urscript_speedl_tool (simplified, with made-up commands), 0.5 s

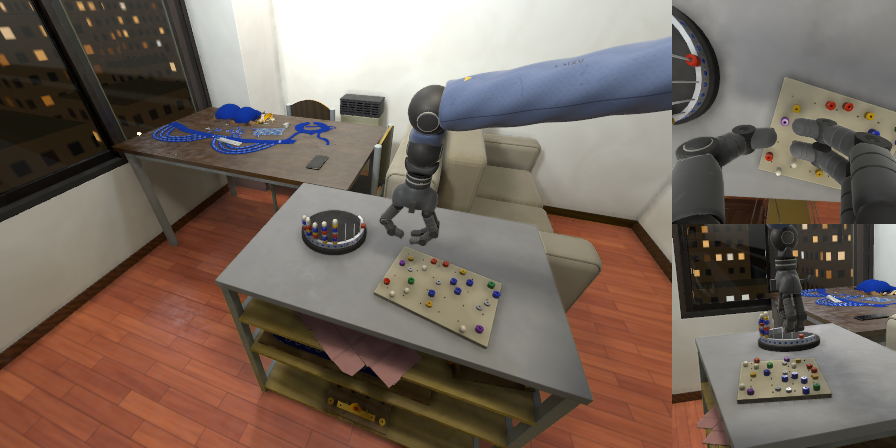R 197 517 598, 0 100 2, 94 0 -33, 16, tips 0 -20 158, 15 18 160, -15 18 160. Base. Camera 623, 0 62 79, 100 0 0

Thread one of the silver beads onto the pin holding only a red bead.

speedl(in_tool([-0.109, 0.205, 0.016, 0.00, 0.00, 0.36]), a=5)
rq_move(229)
set_thumb([0.000, 0.000, 0.000])
set_index([0.000, 0.000, 0.000])
set_middle([0.000, 0.000, 0.000])
set_base([0.000, 0.000, 0.000])
